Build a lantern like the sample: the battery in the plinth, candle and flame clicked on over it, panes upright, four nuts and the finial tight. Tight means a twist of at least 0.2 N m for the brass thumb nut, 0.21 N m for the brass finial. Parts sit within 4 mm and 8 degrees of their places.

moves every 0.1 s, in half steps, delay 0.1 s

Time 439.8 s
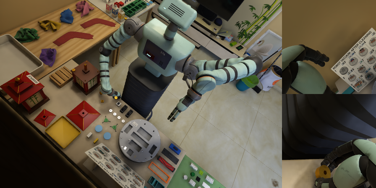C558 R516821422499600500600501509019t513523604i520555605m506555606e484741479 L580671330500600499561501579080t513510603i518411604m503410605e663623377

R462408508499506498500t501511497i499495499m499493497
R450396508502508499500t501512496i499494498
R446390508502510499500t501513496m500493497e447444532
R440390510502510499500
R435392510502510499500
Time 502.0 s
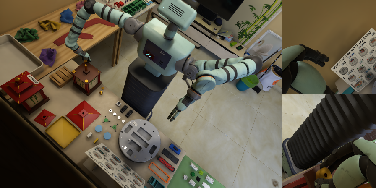C558 R448779476499600501599501484017t513522604i520550606m505552605e458679509 L580671330500600499561501579080t513510603i518411604m503410605e663623377

R504494500
R504496500499500498500
hold
hold
hold
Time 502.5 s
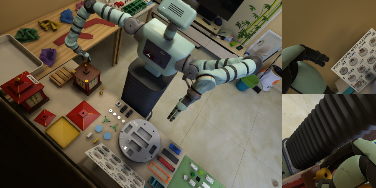C558 R449778476501600499599499484017t512522604i519550606m505553605e458679509 L580671330500600499561501579080t513510603i518411604m503410605e663623377

R501496502
R502496503
R504502502
R503506501
R502506499
R502508499
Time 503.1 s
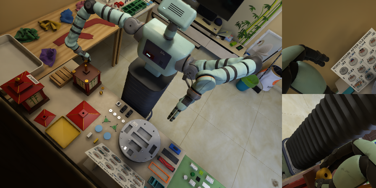C558 R449780476501600499599499484017t512522604i519550606m505553605e457680509 L580671330500600499561501579080t513510603i518411604m503410605e663623377

R503508501
R503506501
hold
R503496501
hold
hold
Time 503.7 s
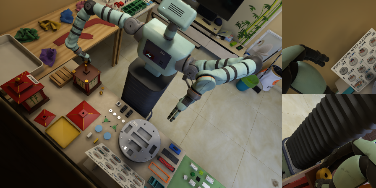C558 R449781476501600499599499484017t512522604i519550606m505553605e457681508 L580671330500600499561501579080t513510603i518411604m503410605e663623377

hold
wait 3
Re503510508
Re510518520 Le500500500
Re513522525
Re516524525
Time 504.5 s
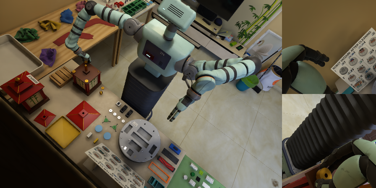C558 R449781476501600499599499484017t512522604i519550606m505553605e459684512 L580670330500600499561501579080t513510603i518411604m503410605e663623378

Re516532525
Re515532524
Re518536524
Re523544525
Re523544521
